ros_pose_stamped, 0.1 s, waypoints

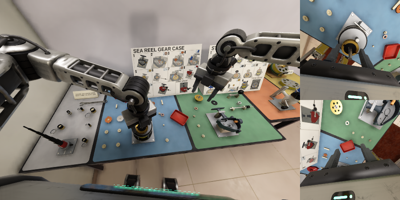R 439 -203 982, 0 0 -100, -68 -73 0, 64. L 302 54 910, 0 0 -100, 56 -83 0, 58. Base. Head 4 50. Camera 117 5 1306, 64 5 -77, 7 -100 0
right_pose: {position: {x: 0.4389, y: -0.2031, z: 0.9817}, orientation: {x: 0.931, y: -0.365, z: 0.000, w: 0.002}}
right_gripper: {position: 0.0642}
left_pose: {position: {x: 0.3024, y: 0.0545, z: 0.9099}, orientation: {x: 0.957, y: 0.291, z: 0.001, w: 0.001}}
left_gripper: {position: 0.0584}
base: {forward: 0.0000, left: 0.0000, turn_left: 0.000}
head: {pan: 0.071, tilt: 0.874}

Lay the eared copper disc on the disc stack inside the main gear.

right_pose: {position: {x: 0.4386, y: -0.2024, z: 0.9815}, orientation: {x: 0.929, y: -0.370, z: 0.000, w: 0.002}}
left_pose: {position: {x: 0.3032, y: 0.0566, z: 0.9199}, orientation: {x: 0.957, y: 0.291, z: 0.001, w: 0.001}}
base: {forward: 0.0008, left: -0.0001, turn_left: 0.001}
head: {pan: 0.062, tilt: 0.871}
